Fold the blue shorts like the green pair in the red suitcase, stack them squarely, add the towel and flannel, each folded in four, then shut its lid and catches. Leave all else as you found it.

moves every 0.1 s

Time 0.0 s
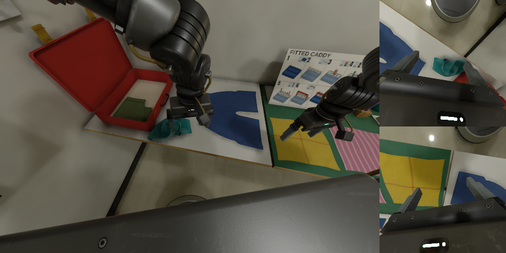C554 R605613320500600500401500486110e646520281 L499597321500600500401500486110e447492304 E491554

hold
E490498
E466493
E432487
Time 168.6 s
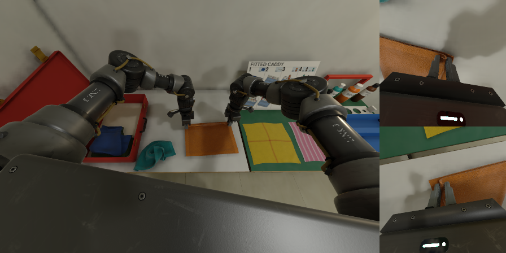C558 R561674364501600492506492401019e582573321 L494674360501600491494509599024e447569347 E510558

R500502507 L501502506
R500501510 L500501510
R500501515 L499500515
R500500519502500500500 L499499520502500500500
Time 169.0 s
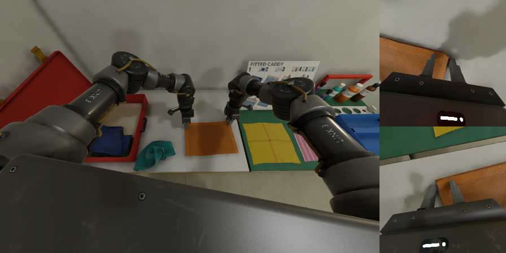C558 R561674369500600492506492401034e575574322 L494674364501600492494508599034e449569346 E510558

R499498522504500500500 L499498523504500500500
R500495523505500500500 L500495523505500500500e508495501
R500489520506500500500 L500489519506500501503e504488501
R500481515507500500506 L501481514507500501506
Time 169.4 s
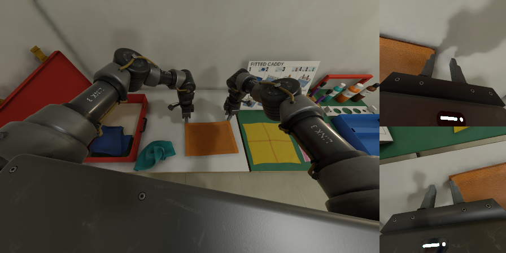C558 R561671377500600499506499400034e568575322 L494671373500600499494501600040e451567346 E510558

R501474508508500501500 L500474507508500501500
R501470502509500501508 L500469502509500500500
R500469497509500501500 L500470497509500500500
R499473493508500501500 L500474493508500500500
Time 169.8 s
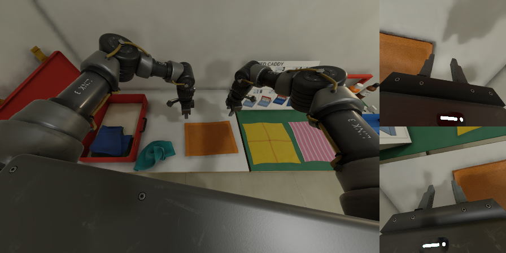C558 R561659378500599511506511401042e585565322 L494659373500599511494489599040e446558348 E510558

R499484494505500501500 L500485494505500501500
L500494498502500500503
R500500500
hold
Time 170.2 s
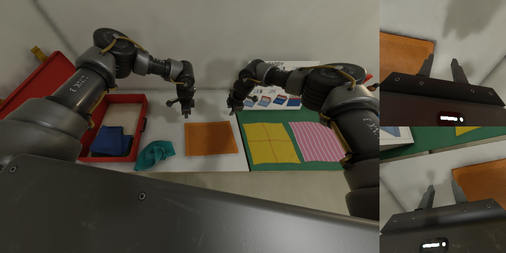C558 R561657377499599514506514401042e591562320 L494657372500599514494486599043e445555348 E510558

hold
hold
hold
hold
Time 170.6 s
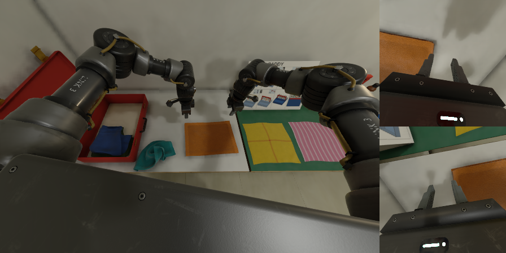C558 R561657377499599514506514401042e592562321 L494657372500599514494486599043e445555348 E510558

B500500501
B502500510
B507500526
R498500501 L498500500 B511500545
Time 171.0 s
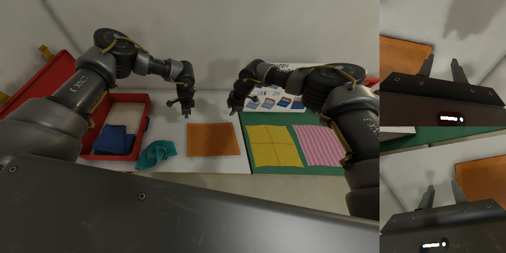C558 R561656377499599514506515401042e592562319 L494656373499599514494486599043e446555349 E510558

L496501502 B514501558
R496501503 B516501565
B517501565
B515501557
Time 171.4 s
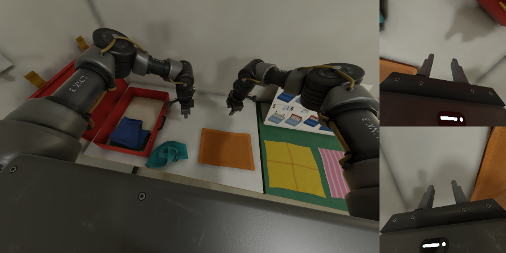C558 R561657377499599514506514401042e591562320 L494657372500599514494486599043e445555348 E510558

B511500544
R502499498 L502499498 B506500528
R502499498
R503499497 L503499498
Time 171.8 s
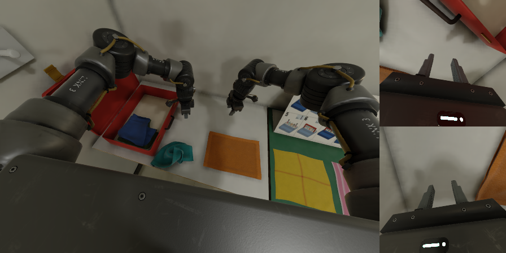C558 R561657377499599514506514401042e591562320 L494657372500599514494486599043e445555348 E510558

hold
hold
hold
hold
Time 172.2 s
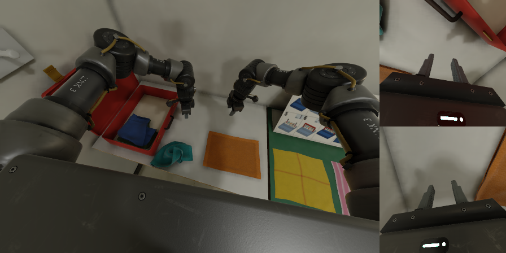C558 R561657377499599514506514401042e592562320 L494657372500599514494486599043e445555348 E510558

hold
hold
hold
hold
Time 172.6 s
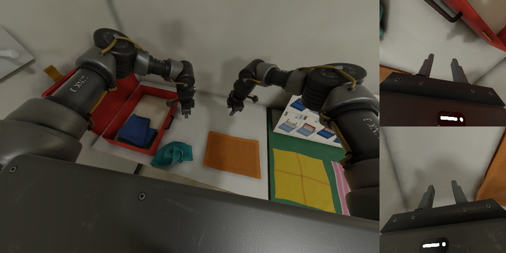C558 R561657377499599514506514401042e591562320 L494657372500599514494486599043e445555348 E510558

R501499491500498500500 L502500499500504500500
R502497480500497499500 L504499497500508501500
R504495469499495499500 L508498495500513501500
R504495463499494499500 L510497493500516501500
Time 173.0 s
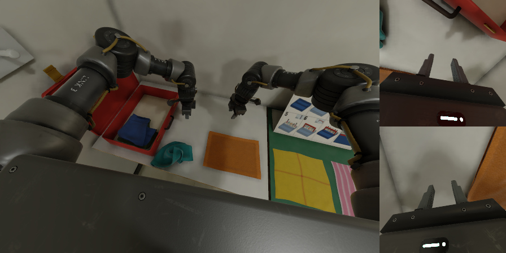C558 R562656370499599514510514401042e598561318 L496657371500599514504486599043e446555348 E510558

R503496460499493498500 L511498493500517502500
R501497460499493498500 L511498494500517502500
R499497463499493498500 L511499494500517501500
R498497464498493498500e511494495 L511499493500517501500
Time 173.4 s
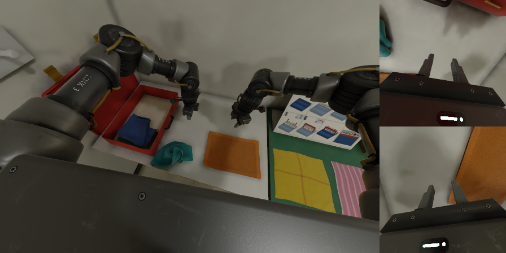C558 R562654352501599513521512403042e607560314 L501656368502599514531487594043e449553348 E510558

R497497465498493498500e508495496 L511500492500518502500
R496498467498493499500e508496496 L512499493500518502500
R495499468499493499500 L512499493499517501500
R495499469499493498500 L513500492499517501500
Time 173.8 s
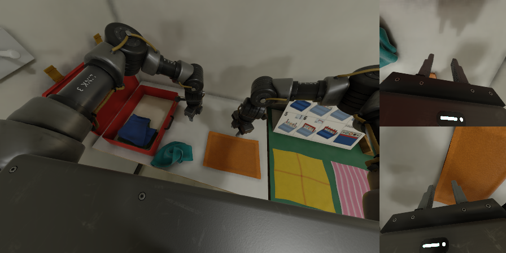C558 R560653339502599512531510406042e610558313 L505656365503599512554488584043e454552347 E510558

R494499470499494498500 L512500493500517501500
R493500471498493498500 L512500493500517502500e514495497
R492500472498491498500 L513499492500518502500e516493496
R491500474499489499500 L514499492500518502500
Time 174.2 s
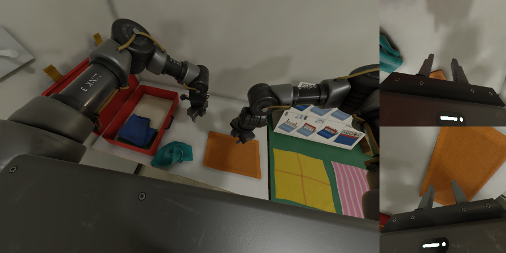C558 R557653327503599510542508410042e609558313 L511655362503599512573490568043e459550346 E510558

R489500475499486499500 L515500492500517502500
R487502476498484499500e489499506 L514502492500517502500
R483502478498483499500e481496509 L515502491500517502500
R480503480499484499500e475492512 L515502491501517501500e513502496
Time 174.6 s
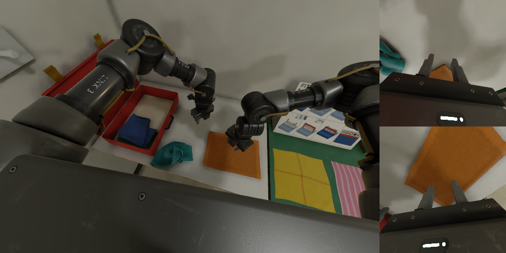C558 R551654318502600509561506421042e605558315 L517656359503599511587492548043e466549344 E510558

R478503480499484499500e472496512 L515503491501517501500e512506496
R478503482498483498500 L515504491500517502500e512509496
R476505483498483498500 L516505491500518502500e513510496
R476506485499484499500 L516505492500517502500e513510495
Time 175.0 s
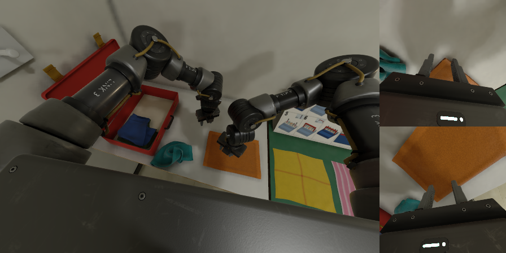C558 R542655311503600508578503437042e593558320 L523658355503599510597494525043e471552342 E510558

R476506486499484499500 L515505492500517502500e514507494
R476507487498484499500 L514506492500517502500e513511495
R476509489498483498500 L514508493500518501500e509512495
R476513491498484498500 L513511494500517500500e509514496
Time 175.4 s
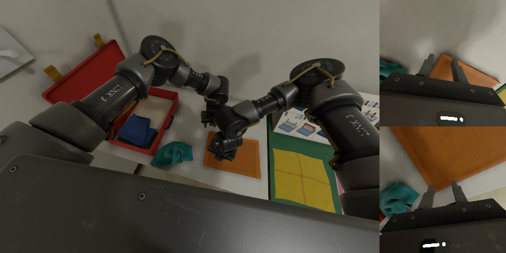C558 R532659306503600506590500457042e581562323 L529661352504599509600496500043e476556340 E510558

R475520493498484497500 L512516495500517499500e506516496
R475525494498486497500 L511520495500517499500e503522496
R479522496498489497500 L508518496499514499500e502521497
R485517498499492498500 L506514497499510499500
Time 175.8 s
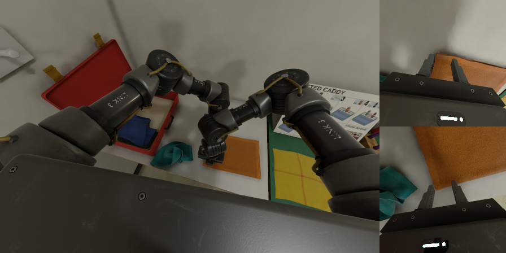C558 R523668304507600504596495474042e568569324 L533668350506600507598495479043e478564338 E510558

R492509500 L503507499
R497503500500498500500
L501500499
hold
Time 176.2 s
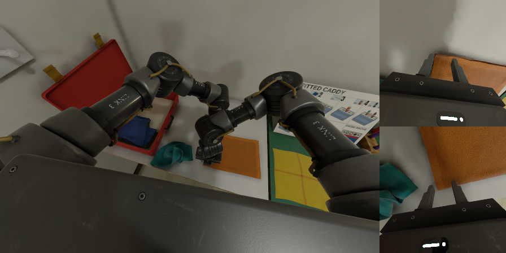C558 R522669304507600504597494477042e565571323 L534669350507599507597495477043e478565338 E510558

hold
R499503499 L499502498
R497505497500500499500 L498505495500500499500e493510502
R495508496499500498500 L497509493500500498500e488514503
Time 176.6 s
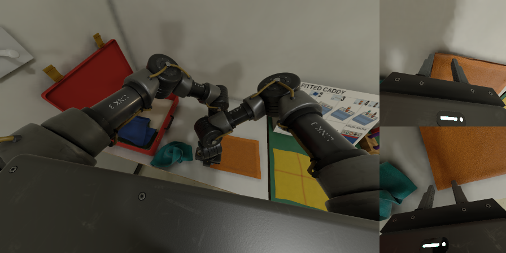C558 R521670304507600504597494477042e564572323 L533670349508599507597494477043e477567338 E510558

R495510497499500497500 L496511494499500497500e488514503
R497513499 L497513497e493512500
R499514499 L499513499500500499500
R500512499 L501511500
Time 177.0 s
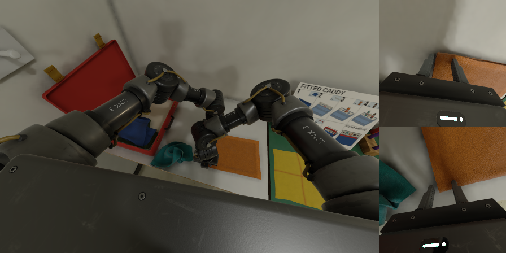C558 R520676303510599503597491477042e561576322 L533676348510599506597491477043e475573338 E510558

R501508500 L501508499
hold
R500501500 L499502500
hold
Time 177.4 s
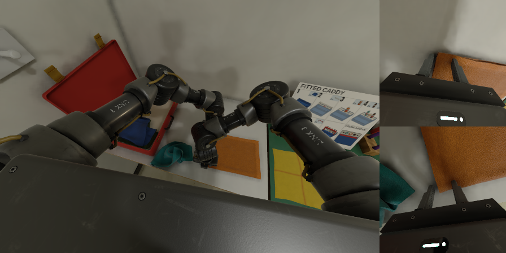C558 R520677303510599503597491477042e561578322 L533677348511599507597491477044e475574338 E510558

L500502500
hold
R501501500500500500496 L500501500500500500495
L501501500
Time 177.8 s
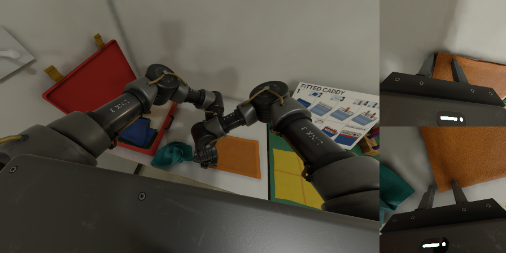C558 R520677303510599503597491477042e561578322 L533677348511599507597491477043e475574338 E510558

R502501499500500500491 L502502500500500501490
R504501499 L503502499
R504501499500500500485 L503502499500500501485
R504501500 L503502499
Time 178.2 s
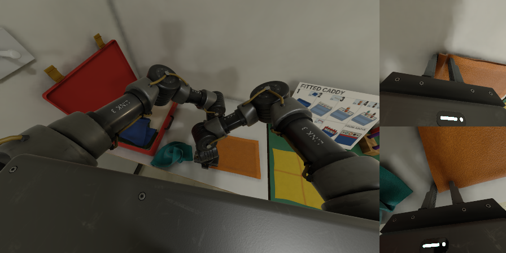C558 R521677303511599503597490477027e561578322 L534677348511599507597491477028e475574337 E510558

R502501500500500501490 L502502500500500500493
R502502500 L502502500
R502502499500500501494 L502503500500500501494
R503502499 L503503500
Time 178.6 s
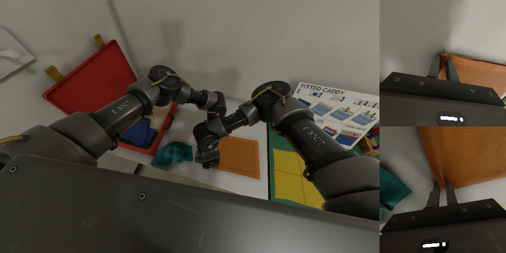C558 R522677303510599504597491477016e563577322 L535677347511599506597491477016e477574337 E510558

R503502499499500500494 L503503500500500501494
R504502499 L503503499
R504502500500500500493 L502503499500500500493e500506499
R504502500500500500493 L503503499500500500493
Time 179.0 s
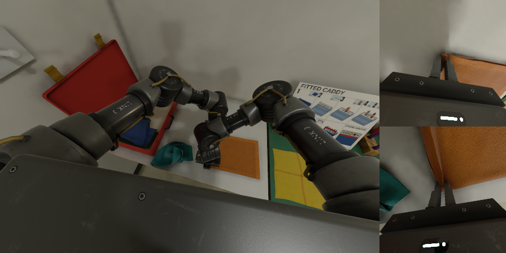C558 R523677302510599504597491477010e563577322 L536677347511599506597491477011e478574336 E510558

R504503500500501500495 L503504500500500500495
R504503499499501500495 L503504500500500501495
R504503499499500501495 L502504499500500501495
L502504500
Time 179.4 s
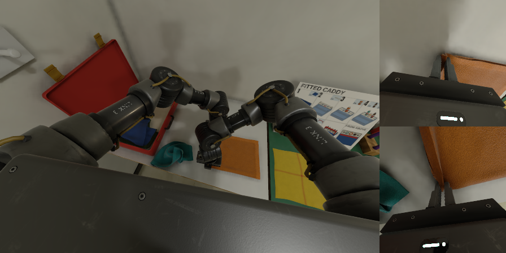C558 R524677302510599503597491477010e565577322 L537676347511599506597491477010e478575336 E510558

R503503500500500500500
R502503500
hold
hold
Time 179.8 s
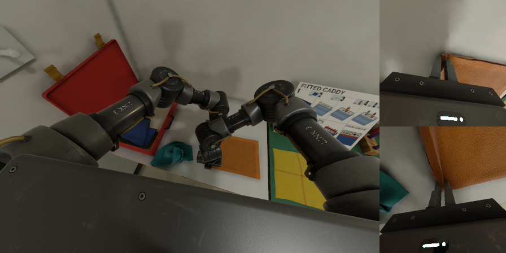C558 R525677302510599504597491477010e565577322 L537676347511599506597491477010e479575336 E510558

R504495500500500501500 L502497500500500502500
R507487501501499503500 L503489501501500503500
R510477503503499505500 L505479503501499505500
R512470504504499505500 L505471505502498506500
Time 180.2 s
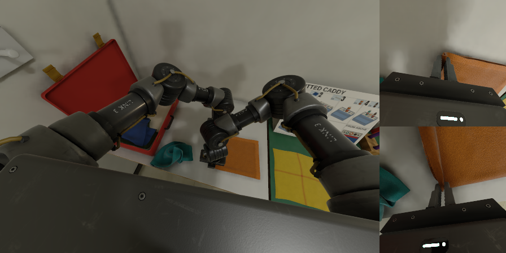C558 R527670302505600506597496478009e569573322 L538671347506600507597496478009e481572335 E510558

R512467504503498503500 L505466505501497504500
R511467505502497502500 L504466506501497502500
R511467507501496500500e514466503 L503466509501496501500
R510468509501495499500e511466502 L504468510501496500500
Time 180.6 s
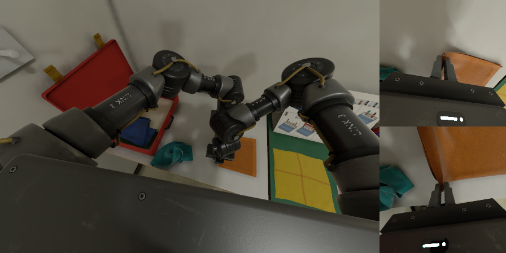C558 R532657305503599510598499482009e576562324 L540657350503600509598499482008e484563335 E510558

R509474508e509472501 L504474509501497500500
R506483505500498500500 L503482506501498500500
R504491503500499500500 L502491503
L500496502500499500500
